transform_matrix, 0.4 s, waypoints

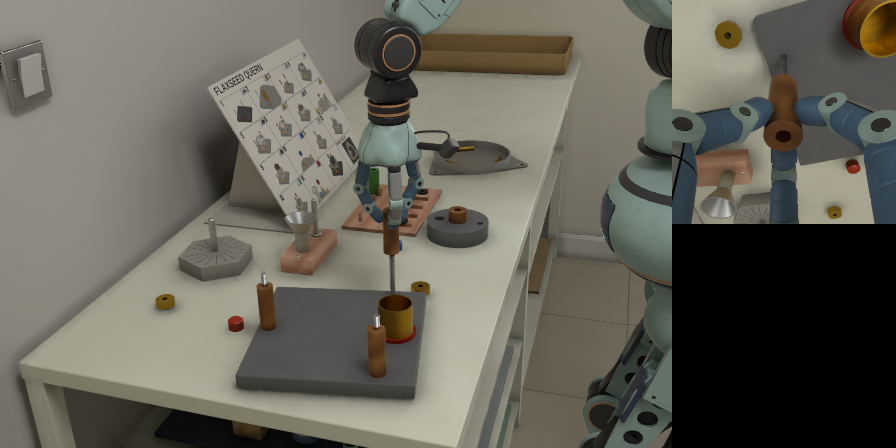R 402 323 168, 0 0 -100, 56 83 0, 18, tips 0 -17 146, 15 8 146, -15 8 146. Base. Camera 88 1356 647, 33 -85 -41, -94 -34 -5
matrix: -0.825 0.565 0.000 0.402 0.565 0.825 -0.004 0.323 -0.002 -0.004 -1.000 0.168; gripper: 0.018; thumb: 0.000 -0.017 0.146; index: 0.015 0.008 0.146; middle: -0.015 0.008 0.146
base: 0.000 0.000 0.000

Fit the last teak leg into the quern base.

matrix: -0.826 0.564 0.003 0.403 0.564 0.826 -0.005 0.323 -0.006 -0.002 -1.000 0.109; gripper: 0.003; thumb: 0.000 -0.007 0.141; index: 0.004 0.001 0.141; middle: -0.003 0.002 0.140
